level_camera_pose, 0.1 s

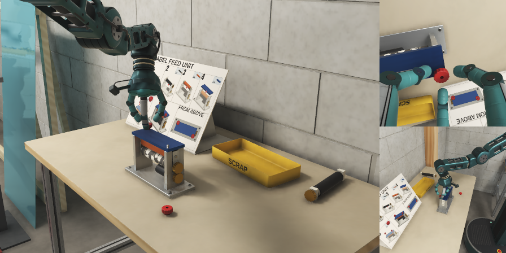R -127 393 1176, 0 98 20, 0 -20 98, 41, tips 0 -30 152, 25 14 153, -25 14 153. Base. Camera 552, 0 33 94, 100 0 0
R468598544500598520500480598041t500500500i500500500m500500500 B500500500

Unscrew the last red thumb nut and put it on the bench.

R468600544506598519529480594041t500499501
